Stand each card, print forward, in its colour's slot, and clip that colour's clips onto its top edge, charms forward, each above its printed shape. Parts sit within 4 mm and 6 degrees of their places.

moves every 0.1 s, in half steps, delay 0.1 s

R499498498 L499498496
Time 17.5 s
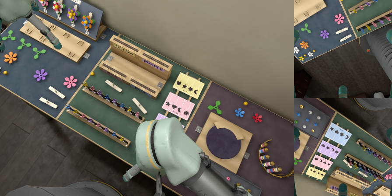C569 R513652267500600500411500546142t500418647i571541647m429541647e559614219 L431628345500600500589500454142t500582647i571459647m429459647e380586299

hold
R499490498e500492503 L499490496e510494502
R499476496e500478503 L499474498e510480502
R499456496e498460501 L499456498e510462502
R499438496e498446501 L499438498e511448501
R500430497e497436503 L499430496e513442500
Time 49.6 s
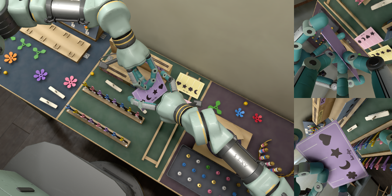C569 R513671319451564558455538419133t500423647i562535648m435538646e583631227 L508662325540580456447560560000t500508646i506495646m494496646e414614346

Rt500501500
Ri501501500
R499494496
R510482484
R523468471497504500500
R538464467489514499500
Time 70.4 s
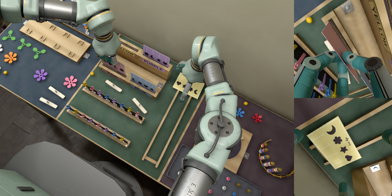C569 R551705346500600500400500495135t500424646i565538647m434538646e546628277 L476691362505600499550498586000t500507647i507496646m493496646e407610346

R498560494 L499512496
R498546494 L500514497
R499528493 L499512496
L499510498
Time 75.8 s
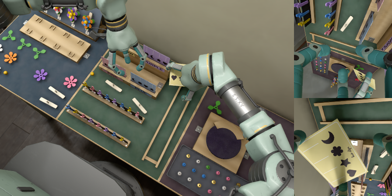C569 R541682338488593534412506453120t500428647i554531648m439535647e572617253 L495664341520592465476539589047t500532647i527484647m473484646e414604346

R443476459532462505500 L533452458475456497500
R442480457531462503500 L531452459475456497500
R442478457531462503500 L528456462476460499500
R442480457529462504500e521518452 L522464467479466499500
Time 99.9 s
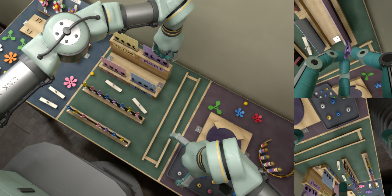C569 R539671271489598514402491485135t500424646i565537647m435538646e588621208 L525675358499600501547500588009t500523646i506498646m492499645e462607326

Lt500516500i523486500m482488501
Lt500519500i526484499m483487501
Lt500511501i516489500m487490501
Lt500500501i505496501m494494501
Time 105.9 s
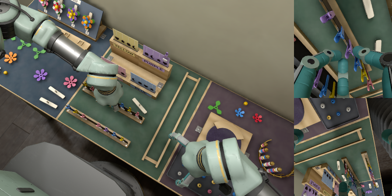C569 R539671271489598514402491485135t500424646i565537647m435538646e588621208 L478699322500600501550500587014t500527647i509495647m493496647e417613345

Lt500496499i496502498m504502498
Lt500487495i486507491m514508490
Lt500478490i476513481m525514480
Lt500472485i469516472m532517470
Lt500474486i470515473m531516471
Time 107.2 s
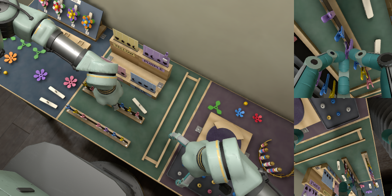C569 R539671271489598514402491485135t500424646i565537647m435538646e588621208 L478696322500600501550500587003t500519644i506499645m496500645e417611346

L529392523t500478488
L555404543
L580420561
L594432571
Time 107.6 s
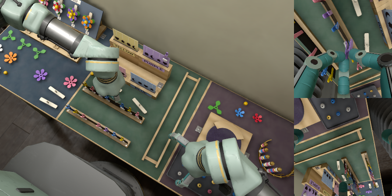C569 R538671271489598514402491485135t500424646i565537647m435538646e588621208 L481681325500600501550499587003t500519644i506499645m496500645e417601345

L599438577500498500500
L599442577
L599444577
L597448578
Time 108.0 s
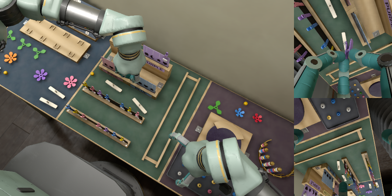C569 R539671271489598514402491485135t500424646i565537647m435538646e588621208 L495671336499600500549500587003t500519645i506499645m496500645e429595341

L588458583502498499500
L578472586
L561486582
L544496567
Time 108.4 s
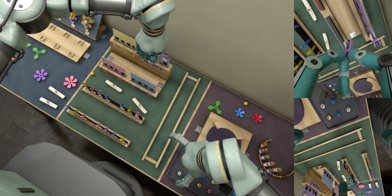C569 R539671271489598514402491485135t500424646i565537647m435538646e588621208 L513663351499600500548500588003t500519645i506499645m496500645e445594335

L522498544
hold
hold
hold
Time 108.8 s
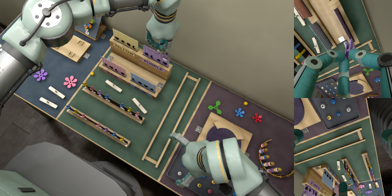C569 R539671271489598514402491485135t500424646i565537647m435538646e588621208 L519663360499600500548500588003t500519644i506499645m496500645e455598330

L496498498
hold
hold
hold
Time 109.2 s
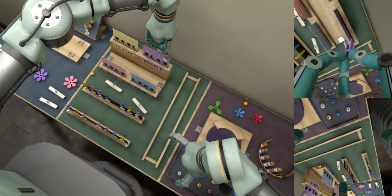C569 R538671271489598514402491485135t500424646i565537647m435538646e588621208 L519663360500600501548500588003t500519644i506499645m496500645e455598330

hold
hold
L492496496
hold
hold
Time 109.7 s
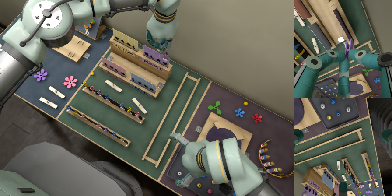C569 R539671271489598514402491485135t500424646i565537647m435538646e588621208 L519663360500600501548500588003t500519644i506499645m496500645e455598330

hold
L496502498
L494508499
L496520501500502500500
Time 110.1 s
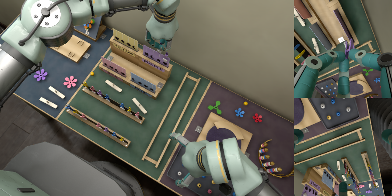C569 R539671271489598514402491485135t500424646i565537647m435538646e588621208 L519663360500600501548500588003t500519644i506499645m496500645e454598330

L496530501
L497538500
L497540500
L496538498
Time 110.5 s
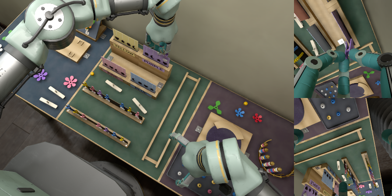C569 R539671271489598514402491485135t500424646i565537647m435538646e588621208 L519668361499600501549500587003t500519644i506499645m496500645e455601330

L497530500
L496522498
L496514498
hold
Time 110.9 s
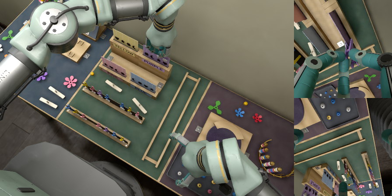C569 R539671271489598514402491485135t500424646i565537647m435538646e588621208 L519674361499600501549500587003t500519644i506499645m496500645e455605330

L496502498
hold
hold
hold
Lt500483491i476512481m524513480
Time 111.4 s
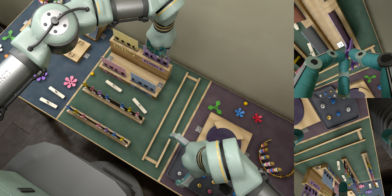C569 R539671271489598514402491485135t500424646i565537647m435538646e588621208 L519675361499600501549500587003t500519644i506499645m496500645e456605330

Lt500494498i491504495m509505495
Lt500501500i501500500m499500500
Lt500501500i502499500m498499500
Lt500501499i502499499m498499499
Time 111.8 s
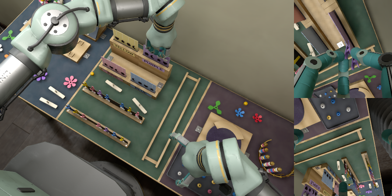C569 R539671271489598514402491485135t500424646i565537647m435538646e588621208 L519675361499600501549500587007t500523646i507498646m495498646e456605330

Lt500502499i503499499m497499499
Lt500513500i517490500m481489499
Lt500518501i520487501m476486500
Lt500512501i516489501m482488501
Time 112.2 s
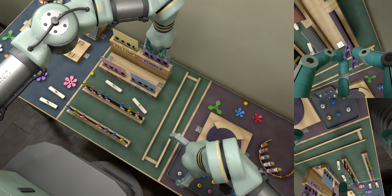C569 R539671271489598514402491485135t500424646i565537647m435538646e588621208 L519675361499600501549500587018t500527645i512495645m490496645e456605330

Lt500502501i508494501m492494501
Lt500495501
Lt500493500
hold
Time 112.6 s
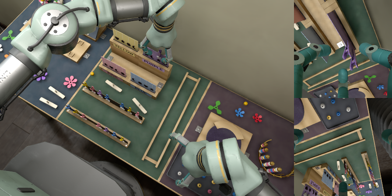C569 R539671271489598514402491485135t500424646i565537647m435538646e588621208 L519675361499600501549500587050t500537647i527485646m472484646e456605330

hold
hold
L493498495t500499500
hold
L493496495
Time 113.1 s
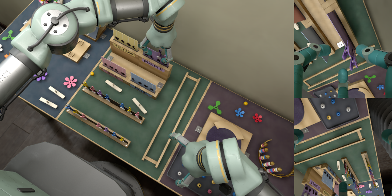C569 R539671271489598514402491485135t500424646i565537647m435538646e588621208 L519675361499600501549500587047t500532646i527485646m472484646e455605330

hold
L496494498
L496488498
L489472496
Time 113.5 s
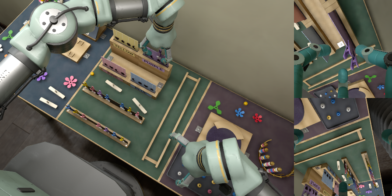C569 R539671271489598514402491485135t500424646i565537647m435538646e588621208 L519675361499600501549500587047t500532646i527485646m472484646e455605330

L477458488
L451470475
L424496461
L402520448
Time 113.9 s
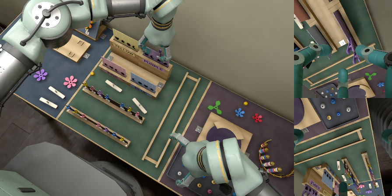C569 R539671271488598514402491485135t500424646i565537647m435538646e588621208 L516670359499600501549499587047t500532646i527485646m472484646e451601333

L387534440
L379538436
L375540431
L375540431497502500500
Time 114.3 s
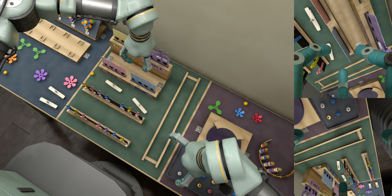C569 R538671271489598514402491485135t500424646i565537647m435538646e588621208 L502674352500600501549499587047t500532646i527485646m472484646e432599341

L375540431
L375542431
L375542431
L388552439
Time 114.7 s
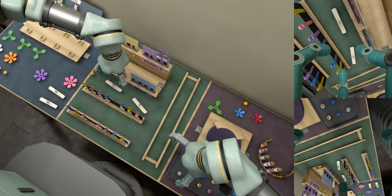C569 R539671271489598514402491485135t500424646i565537647m435538646e588621208 L480681340500600501549499587047t500532646i527485646m472484646e413601345

L408568451
L440578467
L468572482
L488552492
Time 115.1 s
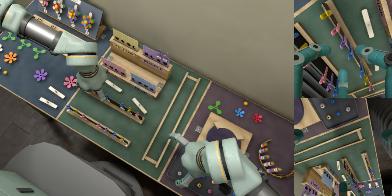C569 R538671271489598514402491485135t500424646i565537647m435538646e588621208 L464692331500600500549500587047t500532646i527485646m472484646e400607346

L497528497
hold
hold
hold
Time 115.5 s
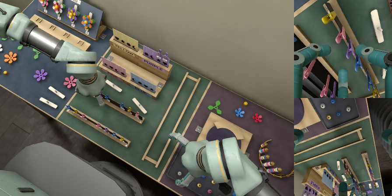C569 R539671271489598514402491485135t500424646i565537647m435538646e588621208 L463699330500600500549500587047t500532646i527485646m472484646e400612346

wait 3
L500498500
L501498502
hold
hold
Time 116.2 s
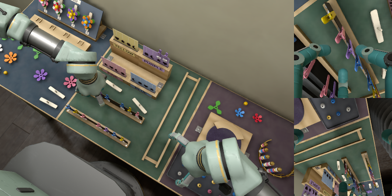C569 R538671271489598514402491485135t500424646i565537647m435538646e588621208 L463699330500600500550500587047t500532646i527485646m472484646e400612346

hold
Lt500497500i497501500m503501500
L497498497t500496500i496502500m504502500
Lt500496500i496502500m504502500
Lt500496500i496502500m504502500
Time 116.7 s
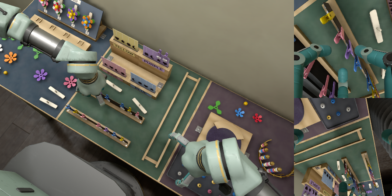C569 R538671271489598514402491485135t500424646i565537647m435538646e588621208 L463699330500600500550500587043t500529646i525485646m474485646e401612346

L499498498t500496500i496502500m504502500
Lt500496500i496502500m504502500
Lt500501500i496502500m504503500
Li496502500m504503500
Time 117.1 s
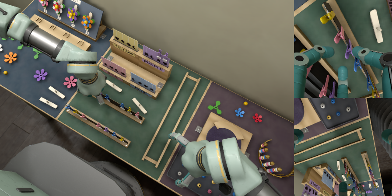C569 R538671271489598514402491485135t500424646i565537647m435538646e588621208 L463699330500600500550500587033t500525647i521488646m479487646e401612346

Li496502500m504503500
Li496503500m504502500
Li496503500m504502500
Li496503500m504502500
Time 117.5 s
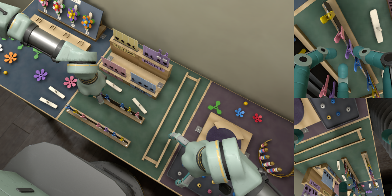C569 R538671271489598514402491485135t500424646i565537647m435538646e588621208 L463699330500600500550500587028t500527647i517490647m483491647e401612346

Li496502500m504502500
Li495502500m504502500
Li495502500m504503500
Li495503500m504503500
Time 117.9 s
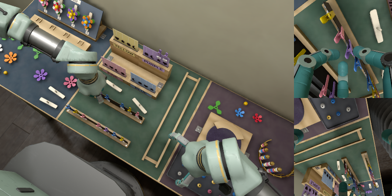C569 R538671271489598514402491485135t500424646i565537647m435538646e588621208 L463699330500600500550500587021t500527647i512493647m488493647e401612346

Li495503500m505503500
Li495503500m505502500
Li496503500m505502500
Lt500496499i496503497m504502497
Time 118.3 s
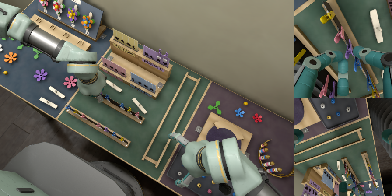C569 R538671271489598514402491485135t500424646i565537647m435538646e588621208 L463699330500600500550500587013t500527646i507496647m492496647e401612346

Lt500487496i485508490m515508490
Lt500495500i497501499m503501499
Lt500494498i489505494m511505495
Lt500484493i477512483m522511484
